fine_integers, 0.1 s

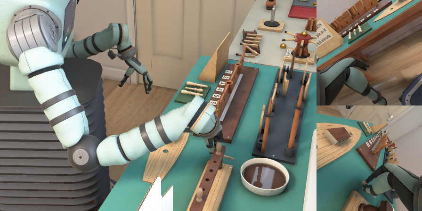R 541 -279 27, 17 -9 -98, 43 90 0, 0, tips 13 31 105, 13 51 106, 5 37 59. L 292 143 -20, -23 -14 -96, -97 9 22, 81, tips 13 10 103, 18 -89 104, 3 -90 105. Base. Camera 408 -1182 764, -2 84 -54, 100 1 -1
54141,-27876,2733,6547,28795,-684,50,1282,3074,10454,1297,5078,10563,535,3690,5861,29231,14320,-1971,19561,-21044,-888,8060,1273,1035,10331,1782,-8905,10425,344,-8954,10525,0,0,0

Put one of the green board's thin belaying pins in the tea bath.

55853,-29257,5697,7381,28620,-770,0,1300,3503,10326,1338,4667,10457,528,3680,5837,29222,14336,-1966,19560,-21045,-871,8060,1270,1034,10331,1783,-8905,10425,344,-8954,10525,2,5,1
